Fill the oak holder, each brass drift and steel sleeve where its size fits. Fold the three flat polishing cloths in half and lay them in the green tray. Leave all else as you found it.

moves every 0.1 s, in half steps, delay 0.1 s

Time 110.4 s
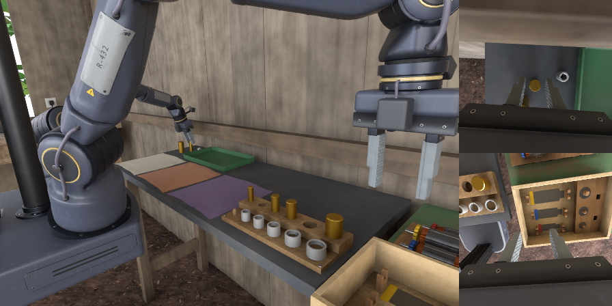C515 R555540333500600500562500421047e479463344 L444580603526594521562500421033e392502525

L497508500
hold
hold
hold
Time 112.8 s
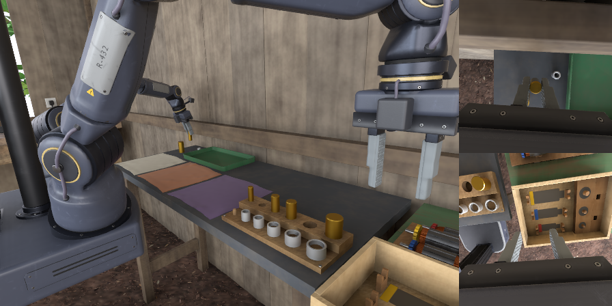C515 R555540333500600500562500421047e479463344 L444563601527594521562500421018e391491521

L525486427
L527496423
L528498422
L528498422e498460473
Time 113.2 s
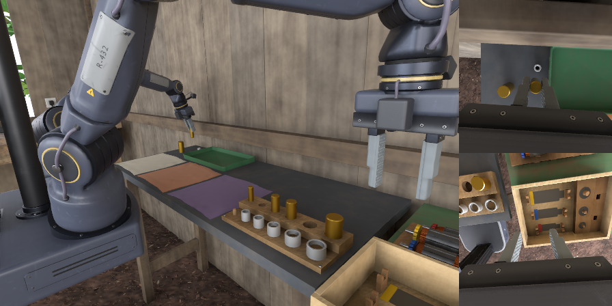C515 R555540333500600500562500421047e479463344 L450561587527594522562501421018e390479514

L527498423e501466473
L528498422
L530498420
L528498424
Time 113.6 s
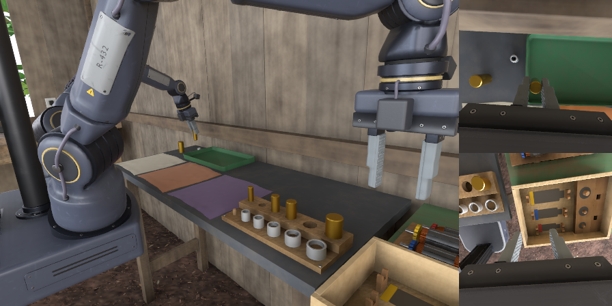C515 R555540333500600500562500421047e479463344 L457561571527594522562500421018e391471507

L527498426
L525498424
L528498422
L530498420
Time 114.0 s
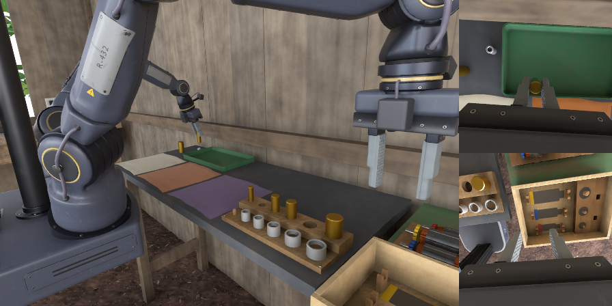C515 R555540333500600500562500421047e479463344 L463561555527594521562500421018e393466500

L528496424
L527498423
L527498423
L527498423
